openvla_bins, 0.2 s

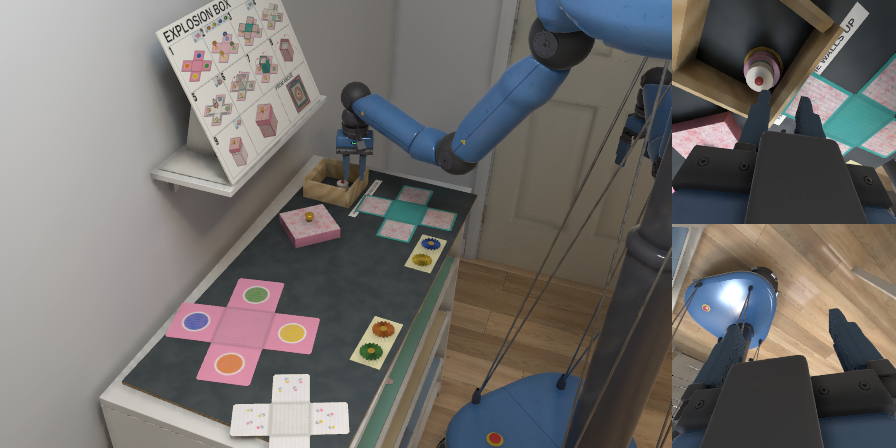R 829 -186 1861, -1 82 58, 89 -25 37, 94. L 48 -133 1789, -1 82 58, 100 3 -4, 31. Base. Camera 1881, 1 -82 -58

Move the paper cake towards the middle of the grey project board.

128 128 128 128 128 128 255 123 127 130 128 88 100 96 128 128 128
